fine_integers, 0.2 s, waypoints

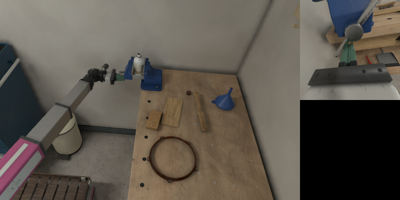R 856 -436 875, 0 -100 1, -100 0 0, 0. Camera -159 -616 1822, 67 0 -75, 6 -100 6
85594,-43645,87475,12031,-12041,12085,0

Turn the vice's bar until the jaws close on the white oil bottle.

85600,-43671,87540,12058,-12019,12081,500
